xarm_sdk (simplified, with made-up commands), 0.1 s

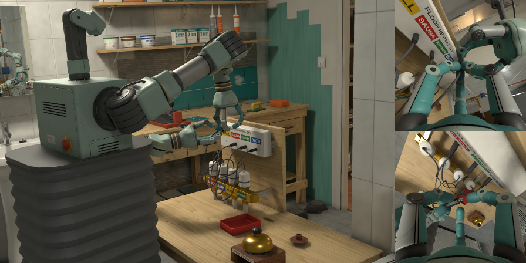R 566 -89 313, 9 -5 -100, 0 -100 5, 28, tips 0 -22 133, 19 11 132, -19 11 133. L 534 -67 308, 84 -53 12, -3 18 98, 1, tips 0 10 144, 6 -4 143, -7 -4 143. Base. Camera -637 -1254 662, 65 73 -20, 74 -67 -6
right.set_servo_cartesian([566.3, -89.4, 313.4, 177.1, -4.9, 0.1])
right.set_gripper_position(165)
right.move_thumb(0.0, -22.0, 132.7)
right.move_index(18.8, 10.6, 132.2)
right.move_middle(-18.8, 10.9, 132.6)
left.set_servo_cartesian([534.1, -67.1, 308.3, 82.9, 7.8, 56.9])
left.set_gripper_position(5)
left.move_thumb(0.0, 9.8, 144.0)
left.move_index(6.4, -3.9, 143.1)
left.move_middle(-6.9, -3.8, 143.2)
base.move(0.0, 0.0, 0.0)

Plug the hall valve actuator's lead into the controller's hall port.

right.set_servo_cartesian([559.8, -98.2, 366.1, 177.1, -4.9, 0.1])
right.set_gripper_position(193)
right.move_thumb(0.0, -24.3, 132.3)
right.move_index(20.8, 12.6, 132.2)
right.move_middle(-20.8, 11.8, 132.6)
left.set_servo_cartesian([541.1, -51.7, 304.6, 83.9, 6.7, 59.6])
left.set_gripper_position(0)
left.move_thumb(0.0, -2.2, 137.0)
left.move_index(-8.4, 4.8, 133.0)
left.move_middle(9.0, 4.9, 132.2)
base.move(-0.1, 0.0, 0.0)
